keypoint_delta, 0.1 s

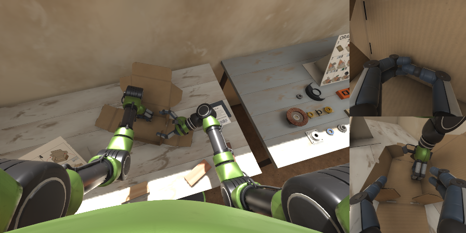R -69 782 348, -89 37 29, 17 -31 93, 90, tips 0 -54 145, 12 53 147, -12 53 147. L -152 902 426, 44 89 -15, -87 46 17, 0, tips 0 -2 124, 12 -2 128, -12 -4 127. Base. Camera 902, 0 90 44, 100 0 0

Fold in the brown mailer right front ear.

R476514503477455518525508524t500500500i500500500m500500500 L498508500501500497501500498t500495495i500510496m500511497 B500500500
